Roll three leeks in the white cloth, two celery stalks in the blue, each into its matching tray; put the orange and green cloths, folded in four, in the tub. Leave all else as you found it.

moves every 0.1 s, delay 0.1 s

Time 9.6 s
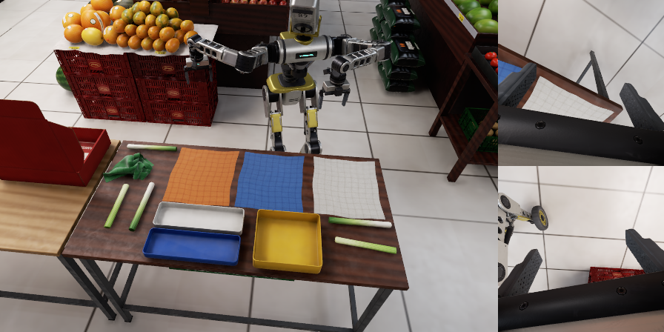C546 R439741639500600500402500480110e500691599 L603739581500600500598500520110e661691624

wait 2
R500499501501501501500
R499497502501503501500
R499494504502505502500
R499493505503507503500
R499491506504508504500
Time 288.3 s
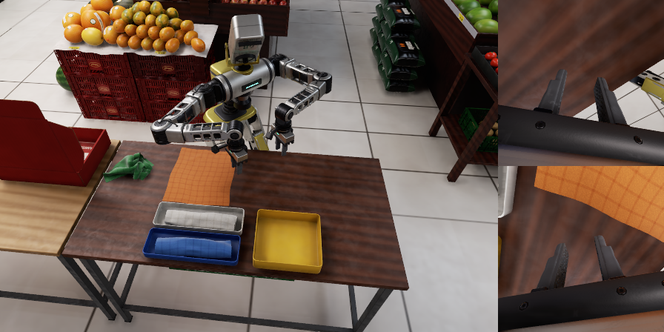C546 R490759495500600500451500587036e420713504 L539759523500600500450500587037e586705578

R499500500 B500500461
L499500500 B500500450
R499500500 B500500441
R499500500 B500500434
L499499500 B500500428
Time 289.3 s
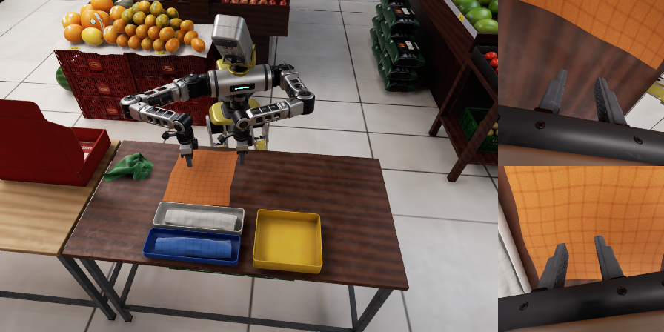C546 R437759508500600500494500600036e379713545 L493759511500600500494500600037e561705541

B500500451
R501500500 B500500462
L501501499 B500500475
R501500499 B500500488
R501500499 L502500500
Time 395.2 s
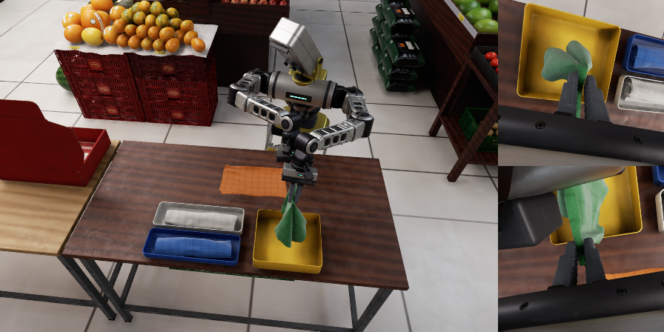C546 R546730451508588454401512504011e496692531 L543730428485592463402489515010e607696492

R514509478497498496500 L514509478499500500500
R513512479498498496500 L512512480
R513514481498498496500 L513515481499500499500
R514518486497498496500 L514518486499499499500
R515520491498498496500 L514519491499499499500
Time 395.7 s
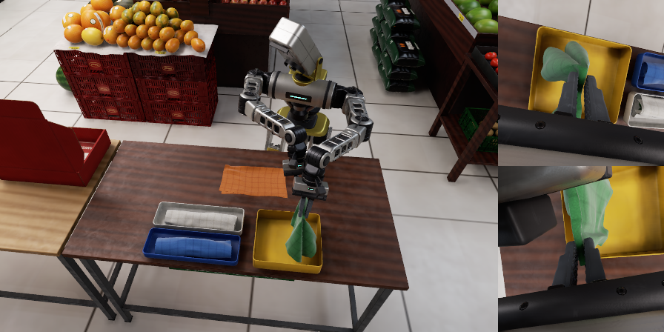C546 R553736440517585450402519500011e506700528 L551737417485591462402490515010e607700490

R514519496499498497500 L513520495501499498500
R511518499499499498500 L511518498502499498500
R507515500 L508515500502499498500
R505510499500499499500 L506511500
R503505500 L503505499500500499500
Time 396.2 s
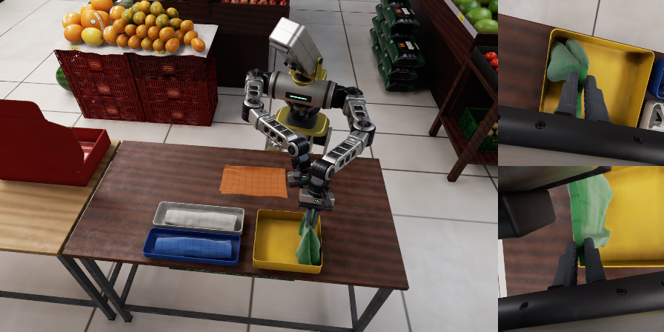C546 R559746438521583449403523497011e508705527 L557746415489592463401493513010e610704489

R501502500
L499500501
hold
hold
hold
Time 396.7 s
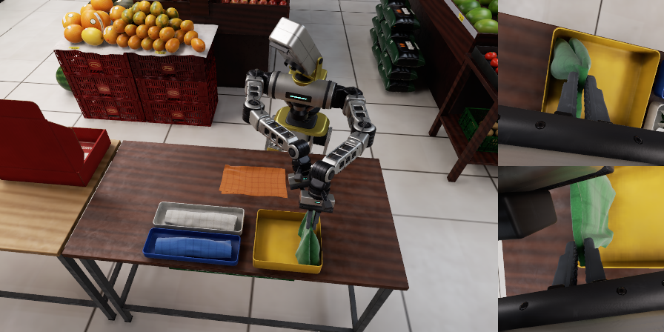C546 R560747438522583449403524496011e508706526 L557747415489592463401494513010e610704489

hold
hold
hold
hold
hold
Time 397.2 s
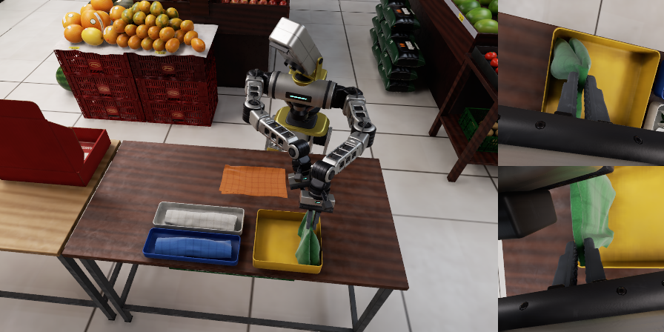C546 R560747438522583449403524496011e508706526 L557747415489592463401494513010e610704489

R504503500499500499500 L504503499500499498500
R507507500 L507508499500499497500
R504512500499500499500 L504512499500499497500
R499514500 L500514499499499498500
R491512501500500501500 L491512501498499499500
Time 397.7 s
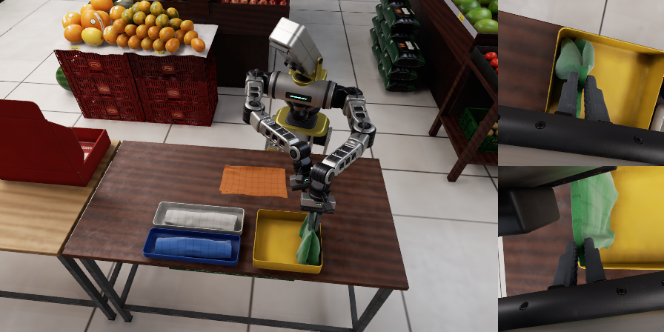C546 R562750438523582448403525496011e508707526 L559750414493593463401497512010e610705489

R484509502501501503500 L485509502498500501500
R481507502501502504500 L481507502499501502500
R481507502501502504500 L481508501499501503500
R483509502501502503500 L482510502498501503500
R484511502500503503500 L484511502498502503500
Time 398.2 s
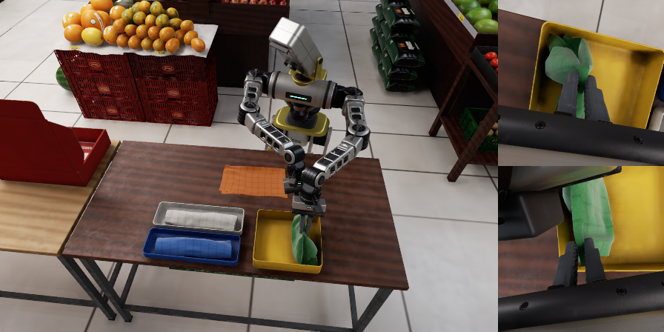C546 R554755439518584449402520498011e503708527 L551755415491592461401495512010e605708489

R485513502500503504500 L485512502498502504500
R485514502500502504500 L486514501498502504500
R486515502500502504500 L486514501498501504500
R486515502499502504500 L486514501498501504500
R487514502499502504500 L487514501498502503500
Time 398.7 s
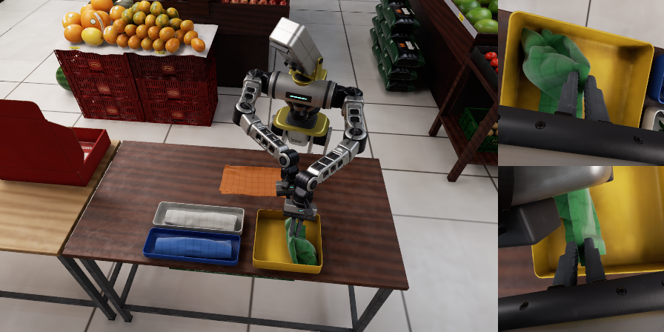C546 R545763440509585448401512503011e497710527 L542763416483589458402489515010e604713489

R486514501500502503500 L487515501498502503500
R486514501500502503500 L486515502498502503500
R486514502499502503500 L485514502498502504500
R486513502498501503500 L485513502498501503500
R485513502498501502500 L486513501498501503500
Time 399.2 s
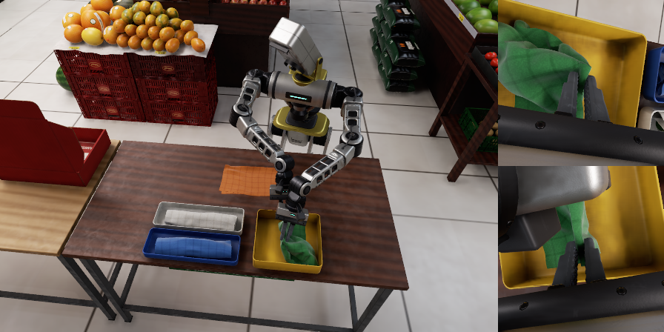C546 R538770441502584446400507506011e495712528 L535770417477586456403484519010e602717490

R486513502498501502500 L485513501498502503500
R485514502499502502500 L486513501498501503500
R486514502499502502500 L485513501497501503500
R486512502498501502500 L486514501497501502500
R487511502498501502500 L487512501498501502500
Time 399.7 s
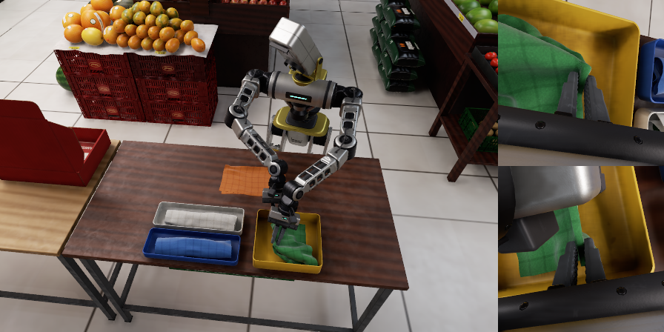C546 R529778442497582443400503509011e489715529 L526778418471583452405479522010e595723492

R489510502499501502500 L488510501498502502500
R491508501 L491507500498501502500
R494506501500501501500 L494505500
R496503501 L497503500
hold
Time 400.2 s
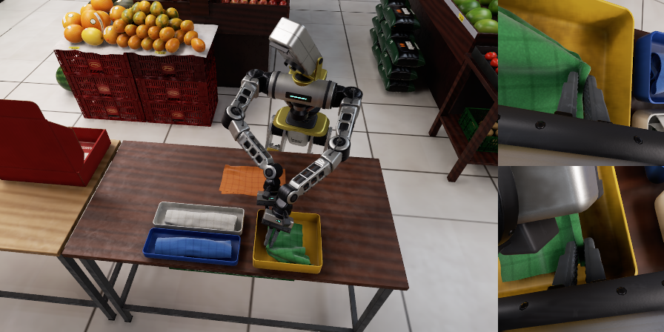C546 R524783442494581442401500511011e487716530 L521783418468581451406477524010e592726493

hold
hold
hold
R500499500499500500510 L499500500500501500510
R499497501499499500518 L499498501500501500519
R498491505501499500500 L498492505501500500500
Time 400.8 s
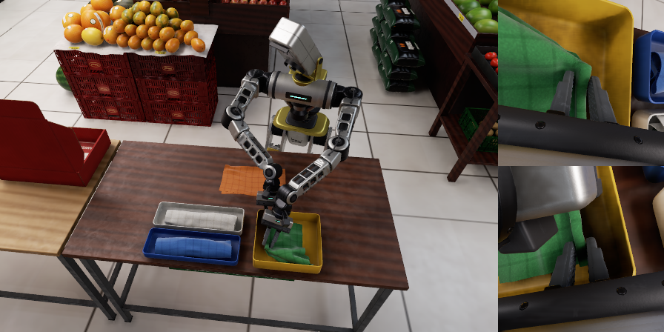C546 R524783442494581441401500511028e487716530 L521783418467581451406477525029e592726493

R498483508502500500500 L498484508502499498500
R499477511503500500500 L499478511502499497500
R501474513504500499505 L501474513503499497505
R502473514504500499500 L503473513504499497500
R503474515505500500503 L503474514504499498500
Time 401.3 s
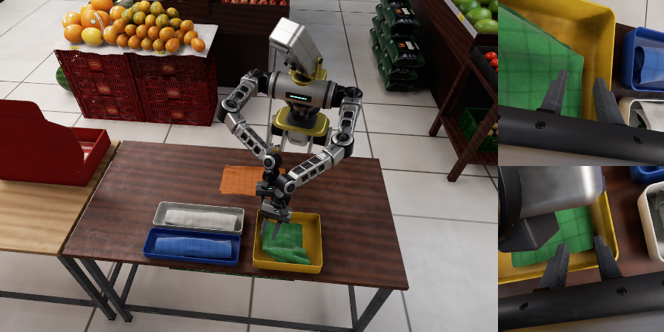C546 R523772448495584445401500510034e483710532 L521772424471584454405480523034e594720492

R504475517506500500500 L504475514505498498500
R506475517506500499500 L506476514505499497505
R506478516505500499500 L506478513504499497500
R506482515504500500503 L506482511503499497500
R505487512503500500500 L505486509503499498500
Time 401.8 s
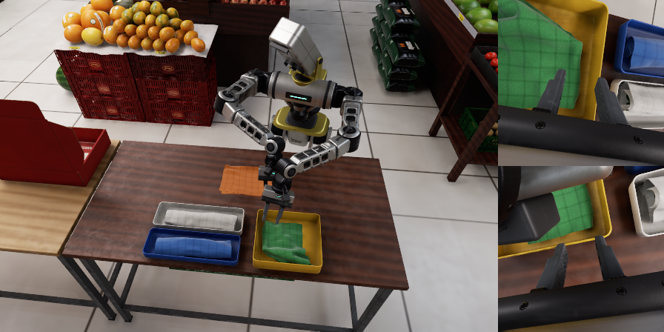C546 R526758457495588453400500510040e480701535 L524759431476588460403483519039e598711491

R504490508502500500500 L503490507
R502495504 L502495504
R501499501501500500500 L501499501501500500500
L500500499
hold
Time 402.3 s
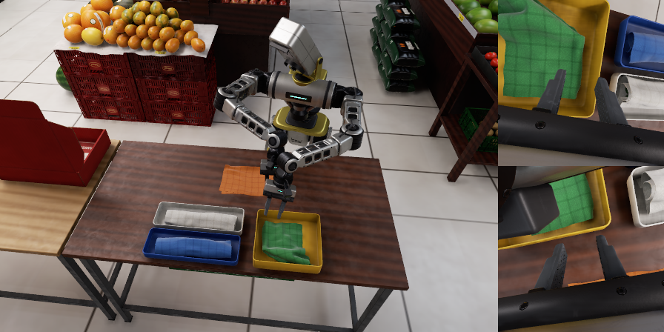C546 R527755460495590456401500510040e480698536 L525755434478590462403483518039e599708491

hold
R499498504501502496500e495498503 L503500501500500499500
R497497509503504492500e488498507 L506500501501500499500
R496495513504505488500 L508500502502500499500
R496494515505506485500 L509501503503500498500
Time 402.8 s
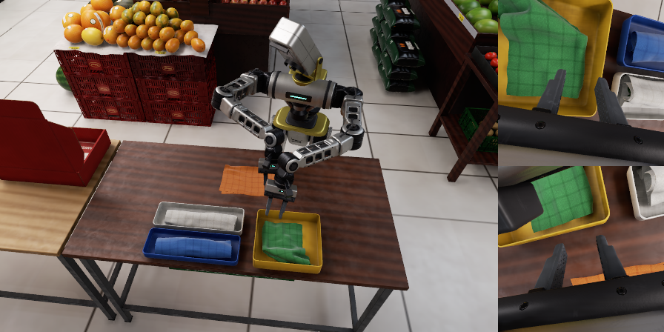C546 R527754463501591459401507514040e478697537 L527755434479591463403484518039e600708490

R495493516506506485500 L510501503503499498500
R494493516506507485500 L510500502503499498497
R495493516506507485500 L510500502503499498500
R496493515506506485500 L509501502503500498500
R496493514506506485500 L509502503503500498500
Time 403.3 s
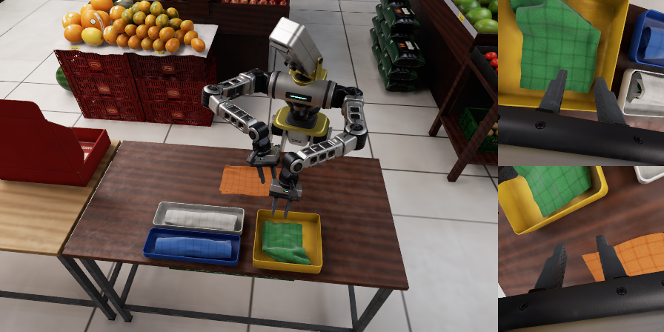C546 R524750472525591468411535529040e464701545 L532755435483593469402487516036e604707490

R496494515506506485500 L509502503504499499500
R496493514506507485500 L509501502504499498500
R496493513506507485500 L509501502503500498500
R496493513506506485500 L508502503503500498497
R497493513505506484500 L508502502503499498500
